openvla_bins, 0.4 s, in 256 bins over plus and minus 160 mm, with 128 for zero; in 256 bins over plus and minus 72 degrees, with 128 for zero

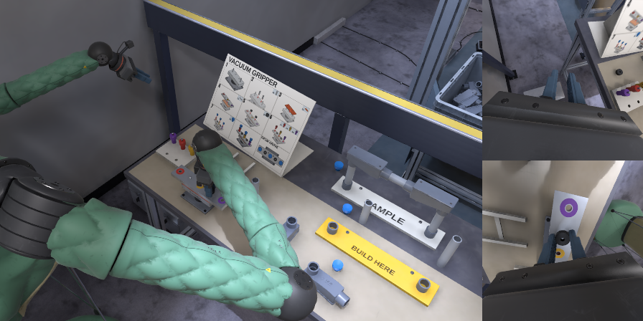R -100 95 1389, 0 69 72, -27 70 -67, 26. L -375 -328 1689, 66 29 69, 37 67 -65, 19. Camera 1153, 0 -69 -72

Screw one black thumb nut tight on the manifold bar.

128 128 128 128 150 151 88 128 128 128 128 128 128 45
